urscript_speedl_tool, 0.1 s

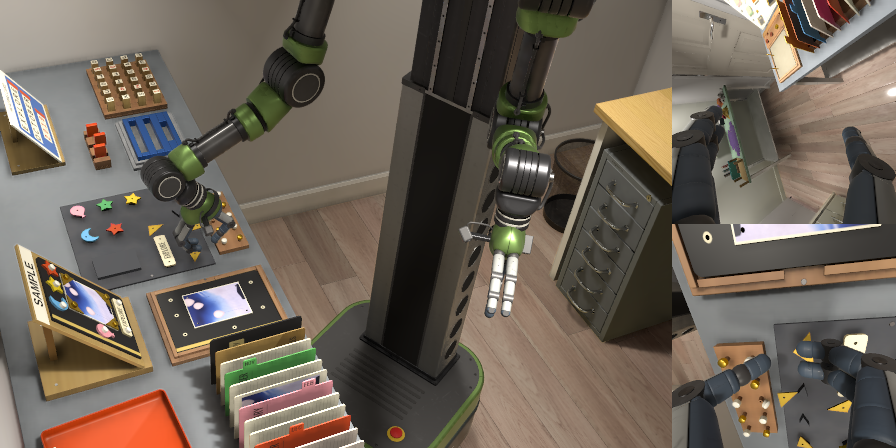R -187 1400 1423, 6 100 3, -91 7 -41, 25, tips 0 -21 130, 12 20 130, -12 21 131. L 351 1094 997, -16 65 -74, 13 76 64, 126, tips 0 75 145, 12 -74 147, -12 -74 147. Base. Camera 1434, 5 68 73, 100 -8 0

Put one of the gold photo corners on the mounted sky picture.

speedl(in_tool([-0.176, 0.025, 0.004, -0.03, 0.07, 1.29]), a=5) # right
rq_move(205) # right
set_thumb([0.000, 0.000, 0.000]) # right
set_index([0.000, 0.000, 0.000]) # right
set_middle([0.000, 0.000, 0.000]) # right
speedl(in_tool([0.000, 0.000, 0.000, 0.00, 0.00, 0.00]), a=5) # left
rq_move(0) # left
set_thumb([0.000, 0.000, 0.000]) # left
set_index([0.000, 0.000, 0.000]) # left
set_middle([0.000, 0.000, 0.000]) # left
set_base([0.000, 0.000, 0.00])
